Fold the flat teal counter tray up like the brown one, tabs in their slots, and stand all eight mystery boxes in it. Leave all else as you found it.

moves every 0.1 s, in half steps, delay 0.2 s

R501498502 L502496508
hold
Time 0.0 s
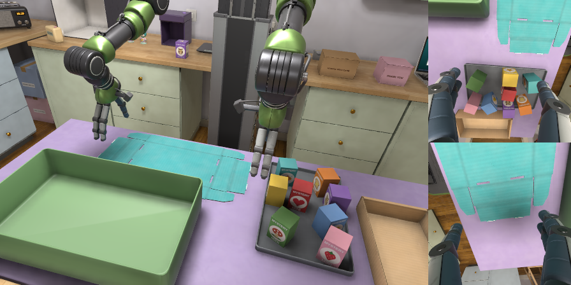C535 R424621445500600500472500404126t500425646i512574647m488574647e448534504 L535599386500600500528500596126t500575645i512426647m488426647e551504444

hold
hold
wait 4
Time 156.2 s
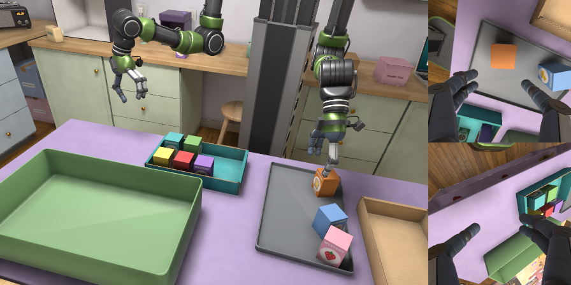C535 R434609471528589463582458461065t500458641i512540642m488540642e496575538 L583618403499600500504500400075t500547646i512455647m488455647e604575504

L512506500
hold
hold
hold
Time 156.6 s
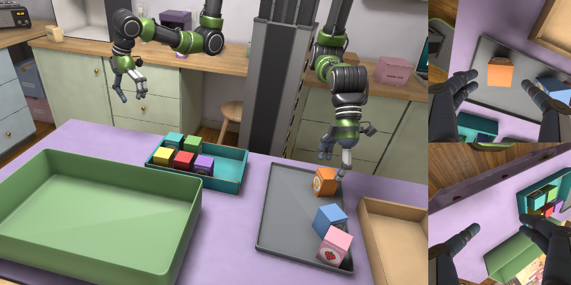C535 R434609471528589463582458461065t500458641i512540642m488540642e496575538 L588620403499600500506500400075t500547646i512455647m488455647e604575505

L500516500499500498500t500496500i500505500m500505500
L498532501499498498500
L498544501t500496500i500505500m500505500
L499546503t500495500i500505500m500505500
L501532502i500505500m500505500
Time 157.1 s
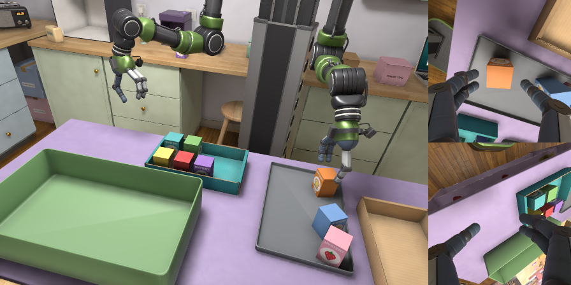C535 R434609471528589463582458461065t500458641i512540642m488540642e496575538 L588623403500600500506500400068t500544646i512459647m488459647e604575505

Lt500495500i500505500m500505500
Lt500495500i500505500m500505500
Lt500495500i500505500m500505500
Lt500495500i500505500m500505500
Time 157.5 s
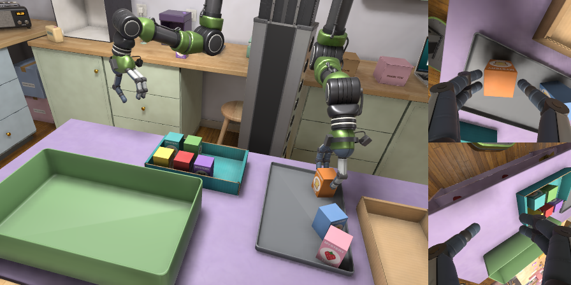C535 R434609471528589463582458461065t500458641i512540642m488540642e496575538 L588628403500600500506500400058t500539646i512464647m488464647e604575505

L501494502t500495500i500505500m500505500
L501468502t500494500i500505500m500505500
L501434502t500499500i500505500m500505500
L498398501t500497499i500502500m500502500
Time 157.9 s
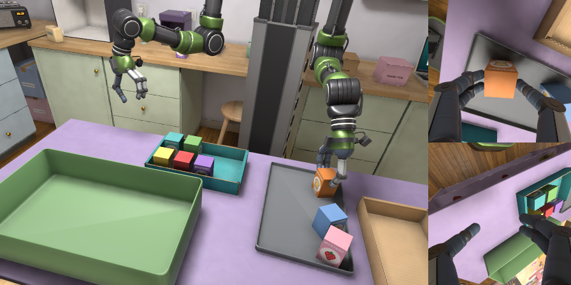C535 R434609471528589463582458461065t500458641i512540642m488540642e496575538 L588628403500600500507500400048t500534646i512469647m488469647e604575505

L493378504t500493498i500504499m500504499
L463388516502504499500t500489497i500506498m500505498
L428414530502508499500m500506498
L393450542502512499500i500508498m500508498
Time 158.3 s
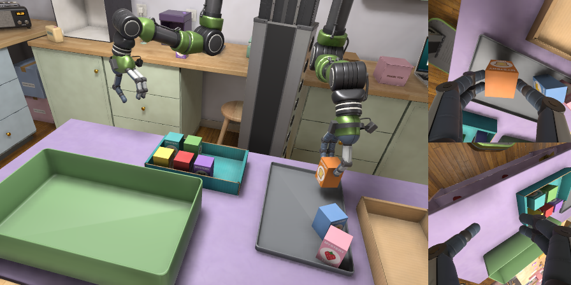C535 R434609471528589463582458461065t500458641i512540642m488540642e496575538 L587612403500600499506499400046t500533645i512470647m488470647e604575503

L375476550500512500500
L367494552500514500500m500508499
L363500554501514502500
L363504554501514502500
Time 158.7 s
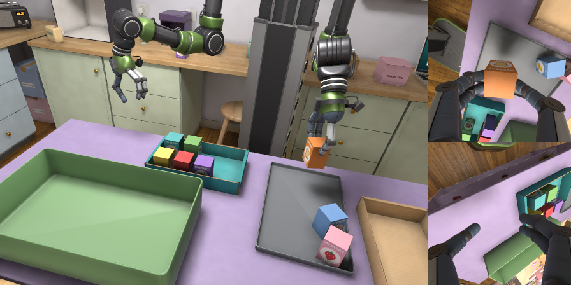C535 R434609471528589463582458461065t500458641i512540642m488540642e496575538 L570604409501600500500500400045t500532645i512470646m488470646e606575500

L361504555501516502500
L361504555501516502500
L361504555501516502500
L363504554501514502500
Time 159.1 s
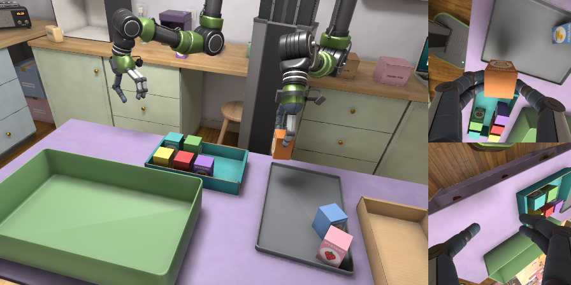C535 R434609471528589463582458461065t500458641i512540642m488540642e496575538 L548605417501600500492500400045t500532645i512470646m488470647e603575495

L363504554501514502500
L363504554501514502500
L366506555501514502500
L383514548501514502500
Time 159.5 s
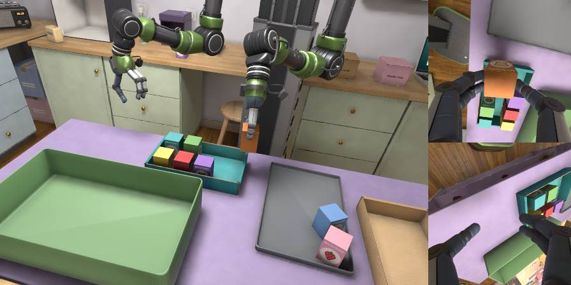C535 R434609471528589463582458461065t500458641i512540642m488540642e496575538 L525606425501600500484500401045t500532645i512470646m488470647e594575489

L407520539
L441518525501508502500
hold
hold
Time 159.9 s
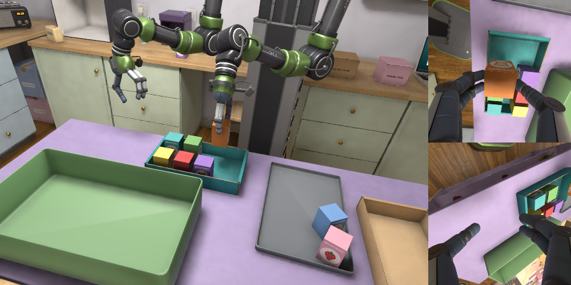C535 R433609471528589463582458461065t500458641i512540642m488540642e496575538 L507608432501600500478500403045t500532645i512470646m488470647e585574486

hold
hold
L503500501
hold
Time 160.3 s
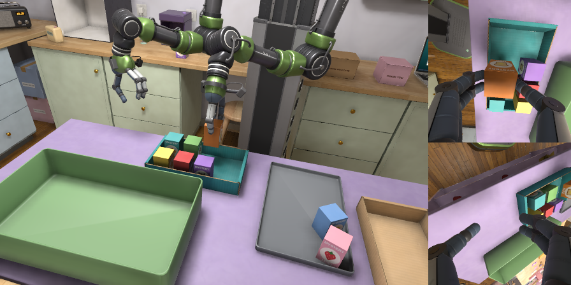C535 R434609471528589463582458461065t500458641i512540642m488540642e496575538 L504609433501600500476500403045t500532645i512470646m488470647e585573486

hold
hold
L504500500
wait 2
L503498501
hold
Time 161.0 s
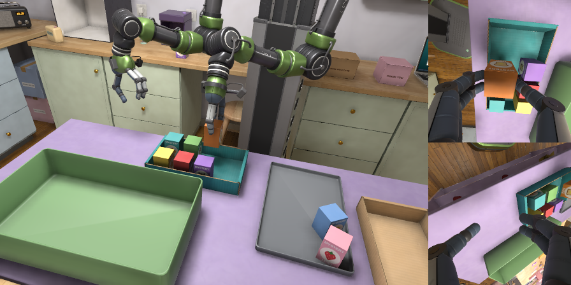C535 R434609471528589463582458461065t500458641i512540642m488540642e496575538 L504610433500600500476501403045t500532645i512470646m488470647e585573486

hold
L502524499498498501500
L502548499
L502568499
L500572500
L503570501
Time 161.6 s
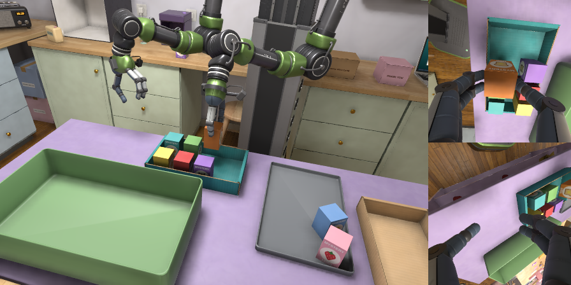C535 R433609471528589463582458461065t500458641i512540642m488540642e496575538 L504614433500600500477500403045t500532645i512470646m488470647e586574486

L503566501
L503554501
L503540501
L501524502
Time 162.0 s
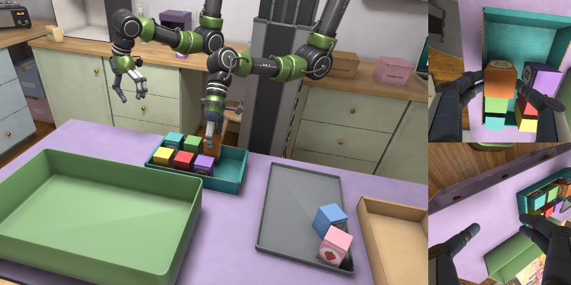C535 R433609471528589463582458461065t500458641i512540642m488540642e496575538 L504625433500600500477500403045t500532645i512470646m488470647e587574486

hold
hold
hold
L503502501t500493500i500505500m500505499
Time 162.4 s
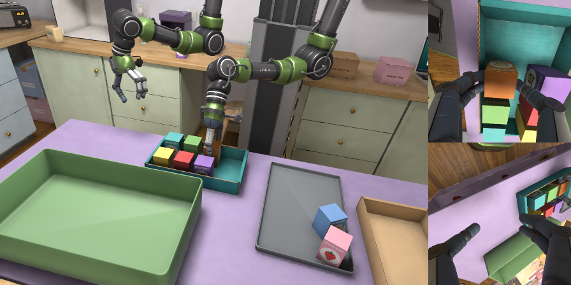C535 R434609471528589463582458461065t500458641i512540642m488540642e496575538 L504629433500600500477500403045t500532645i512470646m488470646e587574486

Lt500498500i500502500m500502500
L503500501t500501500i500499500m500499500
L501496502t500502500i500498500m500498500
L501480502t500503500i500497500m500497500
L506456499t500504500i500496500m500496500
L523432483500496500500t500512500i500488500m500487500
L546420463500490500500i500488500m500487500
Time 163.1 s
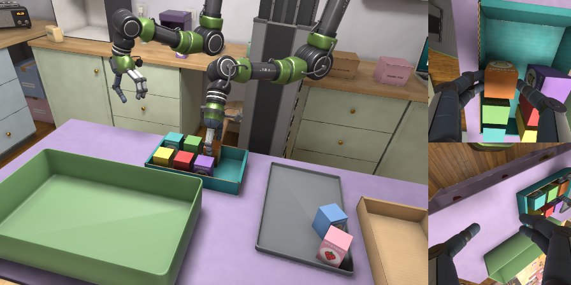C535 R433609471528589463582458461065t500458641i512540642m488540642e496575538 L504628433500600500477500403050t500535645i512468646m488468646e587574486

L579438432500482500500i500490500
L607462408500476500500
L627486390500472500500
L635494383500472500500
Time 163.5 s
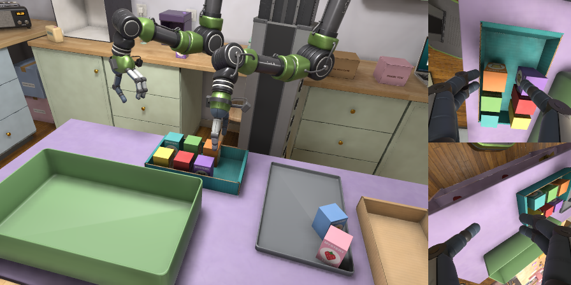C535 R433609471528589463582458461065t500458641i512540642m488540642e496575538 L512617426500600500483500401073t500546645i512456646m488456647e590574486

L636496382499472498500
L636498382499470498500
L635498381497470499500
L635498381497470499500
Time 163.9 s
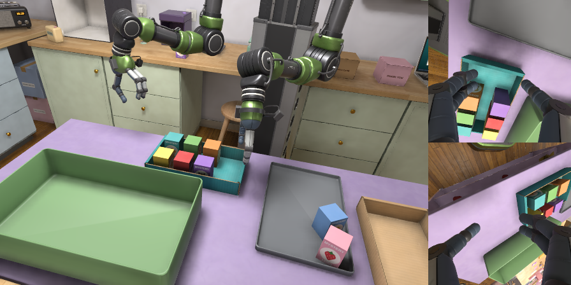C535 R434609471528589463582458461065t500458641i512540642m488540642e496575538 L533616407500600500498500400074t500546645i512455646m488455646e594575485

L637498380497470499500
L638498382499470498500
L635498381499472498500
L629502386499472498500
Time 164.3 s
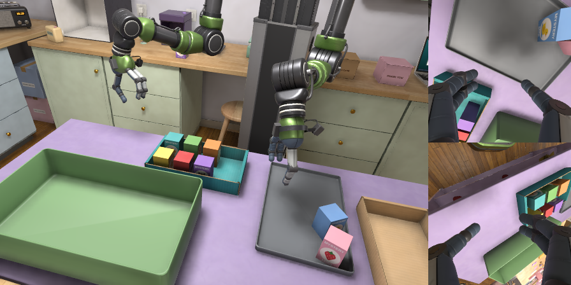C535 R434609471528589463582458461065t500458641i512540642m488540642e496575538 L555616388500600500515500401074t500547645i512455646m488455646e594574479

L609514407497476499500
L583524430497482499500
L550522459
L525514479
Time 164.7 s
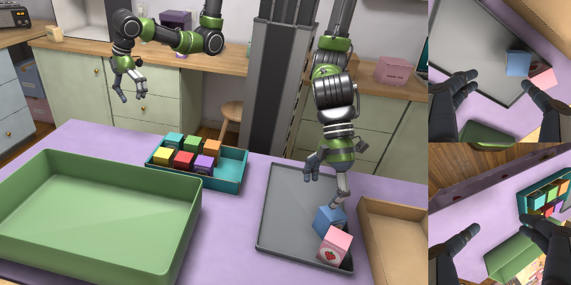C535 R434609471528589463582458461065t500458641i512540642m488540642e496575538 L573616372500600500528500404074t500547645i512455646m488455646e594572471

hold
hold
hold
hold
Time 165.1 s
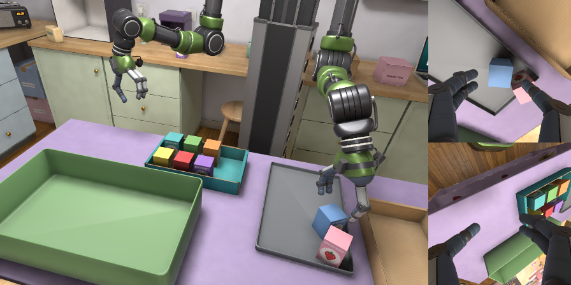C535 R434609471528589463582458461065t500458641i512540642m488540642e496575538 L579619367500600500532500405074t500547645i512455646m488455646e595571467

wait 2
L499498503
L497498504
hold
L499498503
hold
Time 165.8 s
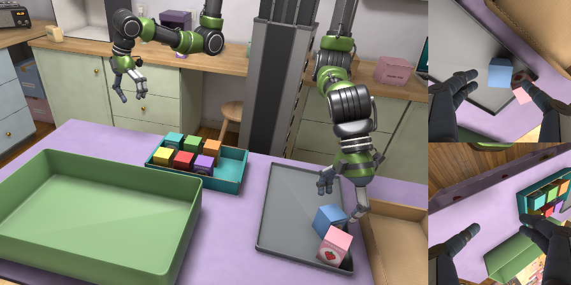C535 R434609471528589463582458461065t500458641i512540642m488540642e496575538 L579619367500600499532499405074t500547645i512455646m488455646e595571468

hold
L500518500t500495500i500505500m500505500
L501536497503498501500
L501548497t500495500i500505500m500505500
L502548499t500495500i500505500m500505500
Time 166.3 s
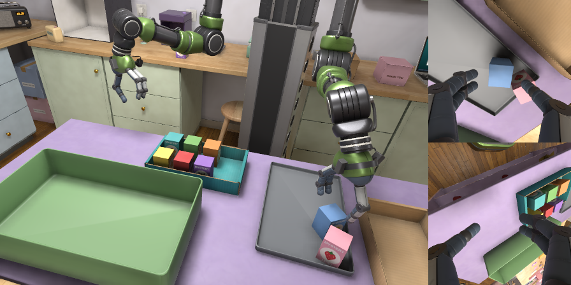C535 R434609471528589463582458461065t500458641i512540642m488540642e496575538 L579620367500600499532499405073t500546645i512456646m488455646e595571468

L501534502t500495500i500505500m500505500
Lt500495500i500505500m500505500
Lt500495500i500505500m500505500
Lt500495500i500505500m500505500
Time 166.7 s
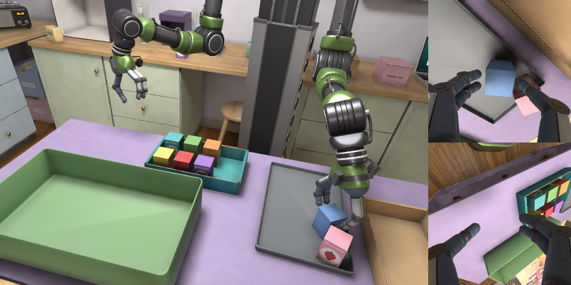C535 R434609471528589463582458461065t500458641i512540642m488540642e496575538 L579628367500600501533501406059t500539645i512463646m488462646e595571467

Lt500495500i500505500m500505500
L501494502t500495500i500505500m500505500
L500468500t500495500i500505500m500505500
L500434500t500495500i500505500m500505500
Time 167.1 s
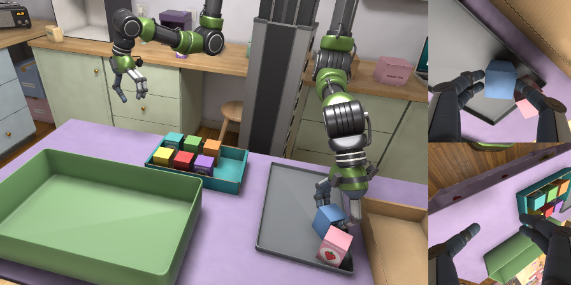C535 R434609471528589463582458461065t500458641i512540642m488540642e496575538 L579628367500600501533501406048t500533645i512468646m488467647e595571467

L498398501t500499500i500501500m500501500
L494378506498502501500t500496499i500503499m500503499
L468386524500510500500t500492498i500505499m500505499
L437412543500518500500t500491498i500506499m500506499
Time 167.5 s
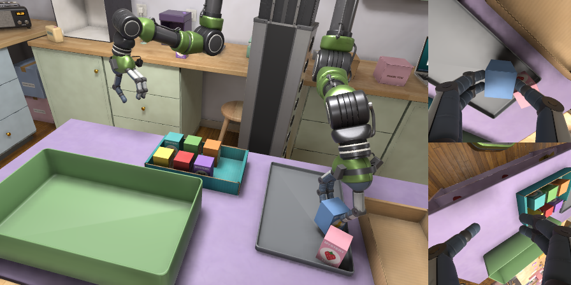C535 R434609471528589463582458461065t500458641i512540642m488540642e496575538 L578618367500600500533500406045t500532646i512470647m488469647e595571466

L407448564500524500500t500491498i500507499m500507499
L390476574500528500500
L382494580500530500500
L380500581501530502500
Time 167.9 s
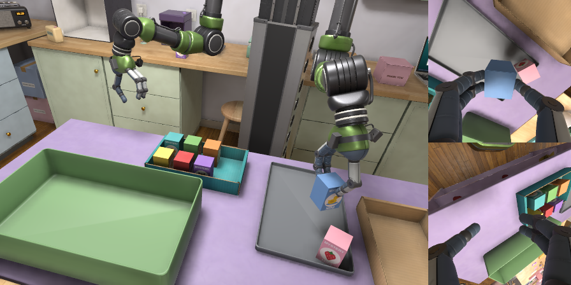C535 R434609471528589463582458461065t500458641i512540642m488540642e496575538 L570605372500600500526500403043t500530645i512470646m488470647e593571468

L378502582501532502500
L378502582501532502500
L378502580500532500500
L378504580500532500500
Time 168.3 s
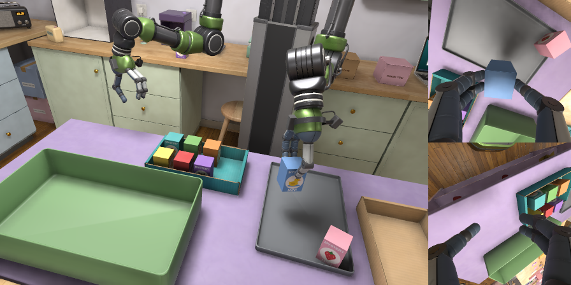C535 R434609471528589463582458461065t500458641i512540642m488540642e496575538 L548604386500600500507500400043t500530645i512470647m488470647e590573475

L378504582501532502500
L382506580501530502500
L397514570501526502500
L417522557501522502500
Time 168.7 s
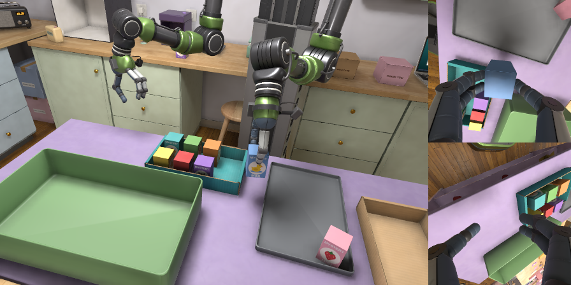C535 R434609471528589463582458461065t500458641i512540642m488540642e496575538 L531605397501600500491500400043t500530645i512470647m488470647e587573477

L448520538
hold
hold
hold
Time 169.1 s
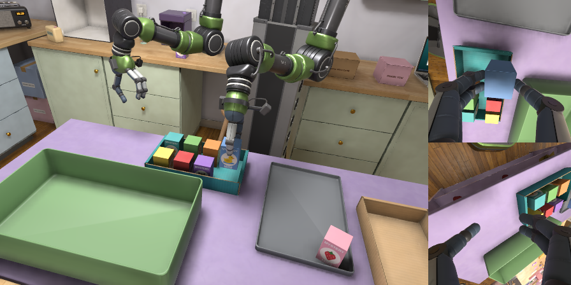C535 R433609471528589463582458461065t500458641i512540642m488540642e496575538 L516608406500600500478500402043t500530645i512470647m488470647e584572478

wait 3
L503498501
L504498500
hold
hold
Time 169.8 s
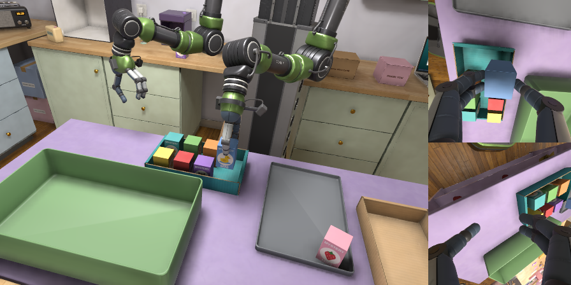C535 R434609471528589463582458461065t500458641i512540642m488540642e496575538 L514609407500600500477500403043t500530645i512470647m488470647e583572478

hold
hold
L501524502500502500500
L501550502
L502572504
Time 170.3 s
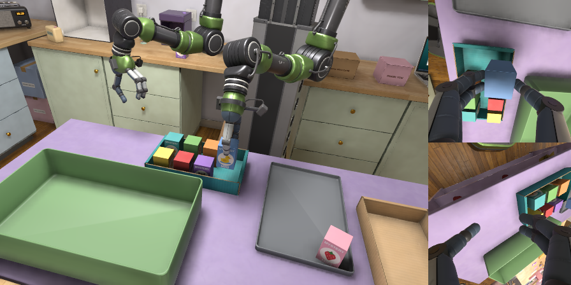C535 R434609471528589463582458461065t500458641i512540642m488540642e496575538 L515609407500600500477500403043t500530645i512470647m488470647e584572478

L501576502
L501574502
L503568501
L504556503
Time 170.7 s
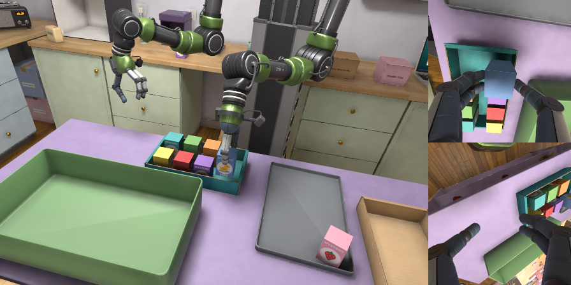C535 R434609471528589463582458461065t500458641i512540642m488540642e496575538 L515620407500600500477500403043t500530645i512470647m488470647e585573479

L504542503
hold
L501512502
hold
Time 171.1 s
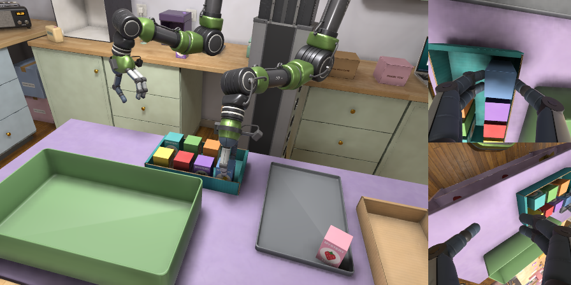C535 R434609471528589463582458461065t500458641i512540642m488540642e496575538 L515628407500600500477500403043t500530645i512470646m488470647e585573480

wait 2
L504504503t500494499i500505499m500505499
L504502503t500498500i500502500m500502500
Lt500501500i500499500m500499500
L502498504t500502500i500498500m500498500
